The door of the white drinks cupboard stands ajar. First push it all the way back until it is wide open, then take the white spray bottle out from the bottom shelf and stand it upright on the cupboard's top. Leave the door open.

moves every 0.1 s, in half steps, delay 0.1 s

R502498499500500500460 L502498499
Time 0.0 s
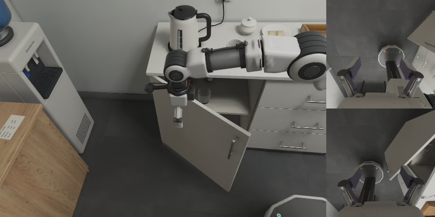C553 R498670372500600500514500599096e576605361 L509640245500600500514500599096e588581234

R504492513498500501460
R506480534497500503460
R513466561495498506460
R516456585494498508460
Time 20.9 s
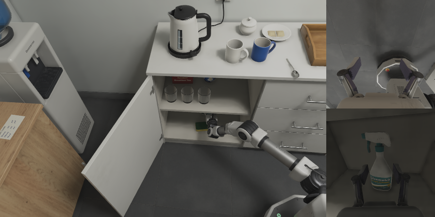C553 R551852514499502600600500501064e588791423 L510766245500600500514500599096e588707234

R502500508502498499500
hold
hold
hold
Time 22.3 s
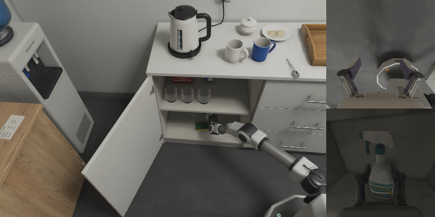C553 R551853522493500600600500507052e589797424 L510766245500600500514500599096e588707234

R494498554503480501500
R495498550503480501500
R496496541503482501500
R496494528503486501486
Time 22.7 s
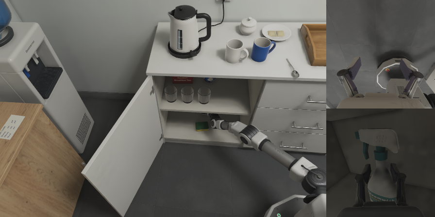C553 R549853533481498598598501519052e594806426 L510766245500600500514500599096e588707234

R498488515
R501482504
R502482499
hold
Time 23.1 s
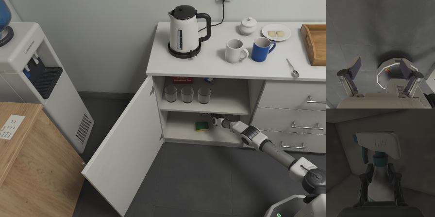C553 R549852536476497597597501524038e596810427 L510766245500600500514500599096e588707234

hold
R499496498500500500482
hold
hold
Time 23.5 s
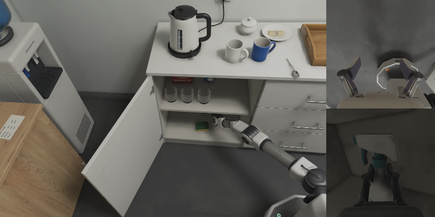C553 R549851536476498597597500524030e597809427 L510766245500600500514500599096e588707234

R501496497
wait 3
R499486490504506501500
R498474480506512500500
R508466466507520502500
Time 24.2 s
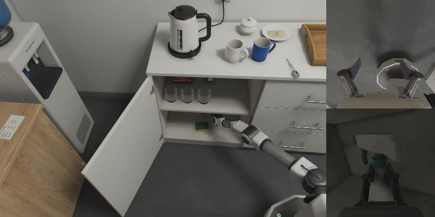C553 R549851536477497597597500523030e596809427 L510766245500600500514500599096e588707234

R526460456505524503500
R545466448503528503500
R555472443503530501500
R563476440503530501500
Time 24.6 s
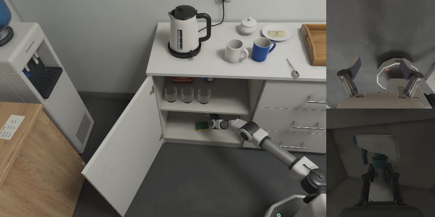C553 R553846527492495600600500508030e593796427 L510766245500600500514500599096e588707234

R564478438503530501500
R557478434501526502500
R544480425501520502500
R524482411501508502500
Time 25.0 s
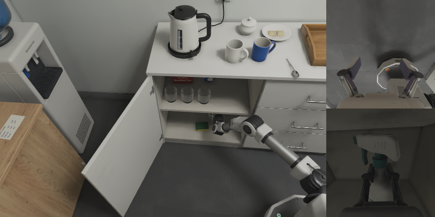C553 R565844515511495599599499489030e595784428 L510766245500600500514500599096e588707234

R508486399501498502500
R495488390499492503500
R489490390498488501500
R480490389500486500500
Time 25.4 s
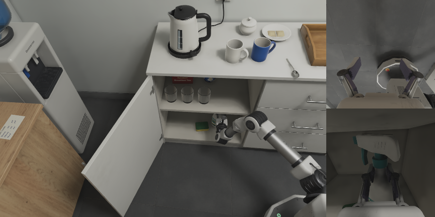C553 R567842495511497599599500489030e596774427 L510766245500600500514500599096e588707234

R474490391500486500500
R466490391501486502500
R459490391503484501500
R453492391502484499500
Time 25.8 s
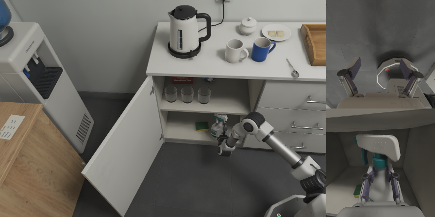C553 R563842476503499600600500497030e589768420 L510766245500600500514500599096e588707234

R452492394502484499500
R455492403502486499500
R459492416503488501500
R468492439501492502500
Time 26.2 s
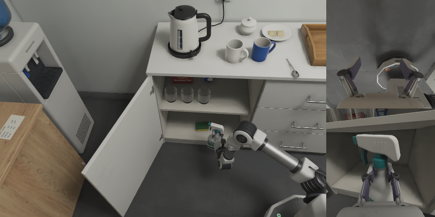C553 R553841453491499600600500509030e575765404 L510766245500600500514500599096e588707234

R479492459501494502500
R491492478
R497494490
R499494498502500499500
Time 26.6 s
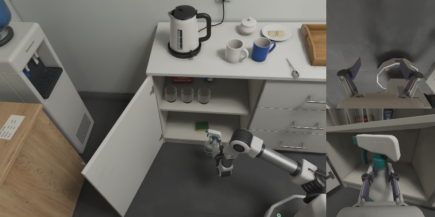C553 R549841444486499599599501514030e569764394 L510766245500600500514500599096e588707234

R500494500
hold
R500490500 L502496499
R500478500e500486500 L502484499e494488502
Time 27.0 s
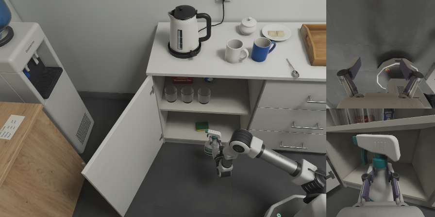C553 R549841444486498599599500514030e569764394 L510766245500600500514500599096e588707234

R502462499e497470499 L501466497e494470502
R501446497e499454498 L501450497e494456500
R501438497e502446499 L501442497e494456502
R500438500e503446501 L502444499e494458502
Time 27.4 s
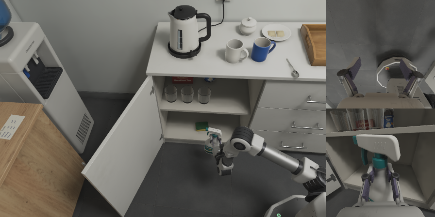C553 R549834443486498599599500514030e569759394 L510759245500600500514500599096e588702234

R500446500e500454500 L502452499e494458502
R500450500e497458499 L501456497e494458502
R501452497e497460499 L501456497e494458500
R502448499e500456500 L501454497e494458500
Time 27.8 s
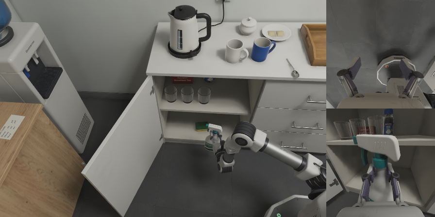C553 R548824444486498599599500514030e570748394 L510749245500600500514500599096e588693234

R502450499e497458499 L501456497e494458502
R500460500e495468497 L501466497e494458502
R499478498e492486496 L501482497e494472502
hold
